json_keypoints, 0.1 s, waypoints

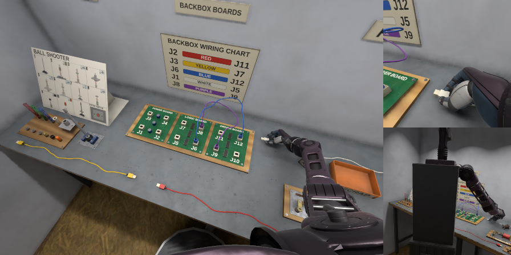R 479 -447 836, 32 53 -79, 86 -51 0, 4, tips 13 28 104, 13 52 105, 6 37 59, -8 34 53, -17 33 48. Base. Camera 123 -18 1525, 58 -11 -81, -19 -98 0
{"arm": {"points": [441.0, -509.8, 930.3, 468.8, -440.4, 835.6, 489.1, -452.6, 835.6], "thumb": [12.7, 27.9, 103.8], "index": [12.8, 51.8, 104.8], "middle": [5.7, 36.8, 59.0], "ring": [-8.0, 33.9, 52.8], "little": [-17.3, 32.6, 47.9]}, "base": [0.0, 0.0, 0.000]}

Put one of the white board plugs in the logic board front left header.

{"arm": {"points": [441.4, -510.9, 938.1, 469.9, -441.6, 843.9, 487.2, -451.6, 843.9], "thumb": [14.8, 48.6, 95.9], "index": [16.8, 31.7, 96.9], "middle": [5.7, 36.8, 56.6], "ring": [-8.0, 33.9, 51.1], "little": [-17.0, 32.6, 48.1]}, "base": [0.1, 0.0, 0.000]}
